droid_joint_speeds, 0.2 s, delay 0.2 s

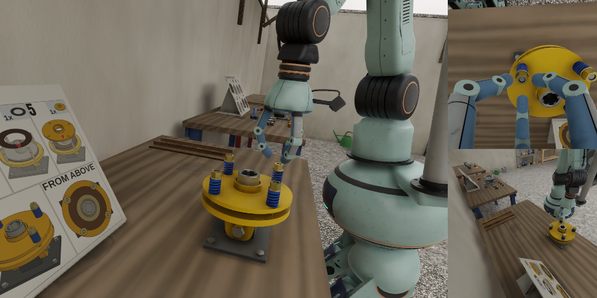R joints -48 6 128 -9 41 -2, 226 261 993, 0 0 -100, 54 84 -1, 30, tips 0 -23 146, 20 12 146, -20 12 146. Torso joints 279. Base. Camera 230 812 1145, 20 -94 -28, -97 -24 11

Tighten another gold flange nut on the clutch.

[0.01, 0.09, 0.04, -0.03, -0.13, 0.10, 0.79, 0.000, 0.000, 0.000, 0.000, 0.000, 0.000, 0.000, 0.000, 0.000, 0.000, 0.000, 0.000, 0.00]
